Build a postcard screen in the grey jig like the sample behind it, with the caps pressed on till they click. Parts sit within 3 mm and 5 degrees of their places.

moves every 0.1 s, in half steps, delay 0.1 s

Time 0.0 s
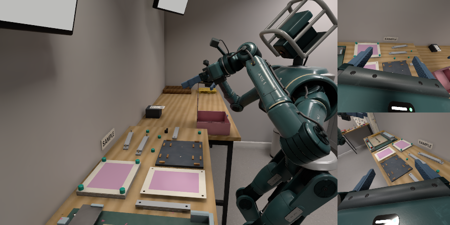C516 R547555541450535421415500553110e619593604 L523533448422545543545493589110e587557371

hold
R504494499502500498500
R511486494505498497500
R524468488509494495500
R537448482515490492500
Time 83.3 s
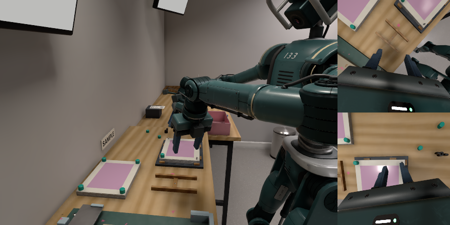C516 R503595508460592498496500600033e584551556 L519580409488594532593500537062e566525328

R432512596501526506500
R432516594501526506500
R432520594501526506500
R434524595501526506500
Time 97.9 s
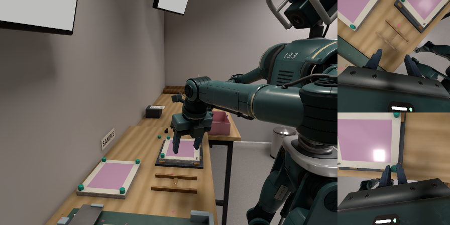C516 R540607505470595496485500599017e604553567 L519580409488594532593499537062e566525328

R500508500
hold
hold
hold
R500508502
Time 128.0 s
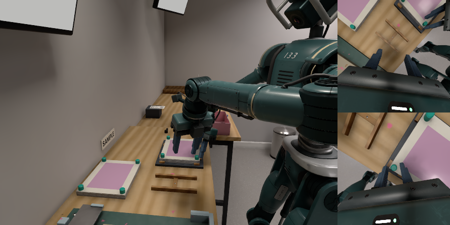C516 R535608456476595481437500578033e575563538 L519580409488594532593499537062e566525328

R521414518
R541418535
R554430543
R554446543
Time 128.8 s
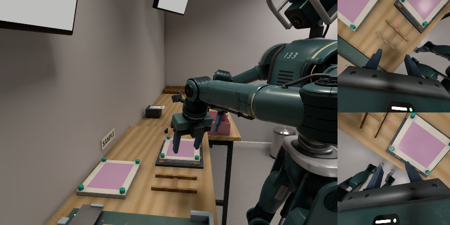C516 R549584467475595481438500578060e578554549 L519580409488594532593499537062e566525328

hold
hold
hold
hold
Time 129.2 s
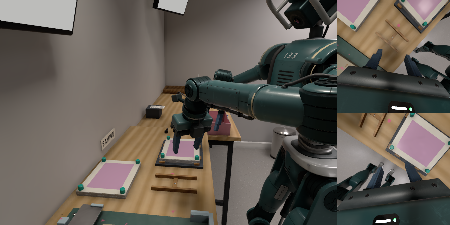C516 R549584468476595481438500578060e578554549 L519580409488594532593499537062e566525328

hold
hold
hold
hold
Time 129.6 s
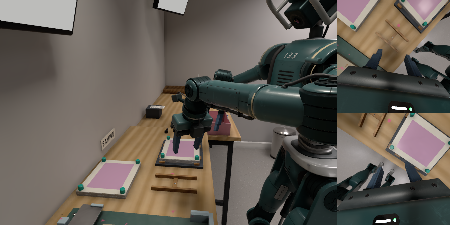C516 R549584468476595481438500578060e578554549 L519580409488594532593500537062e566525328

done
